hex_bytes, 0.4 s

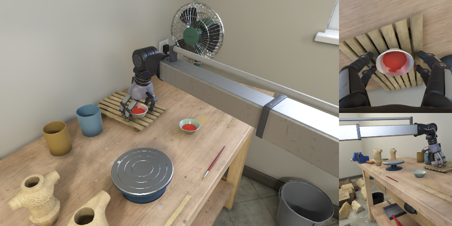R -123 540 804, -20 97 17, -74 -3 -67, 97, tips 19 -56 147, 18 56 147, -18 56 146, -18 -56 147. Camera 1463, 1 56 83, 100 -1 0

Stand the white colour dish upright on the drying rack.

7A580A6A87FE7F88003B4800800800800800800800800800800800800
